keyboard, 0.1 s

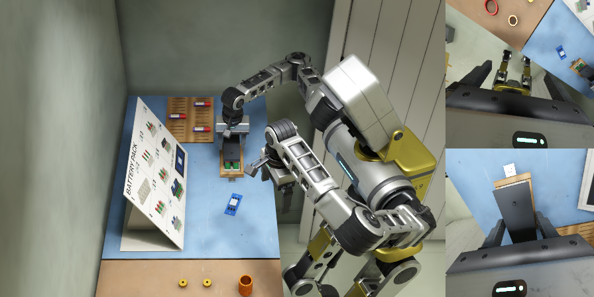R 38 1407 1449, -1 100 0, -100 -1 -1, 64. L 141 1150 1011, 0 100 0, -36 0 93, 110. Base. Camera 1484, 0 70 71, 100 0 0

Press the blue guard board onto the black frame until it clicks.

R> r5 s3
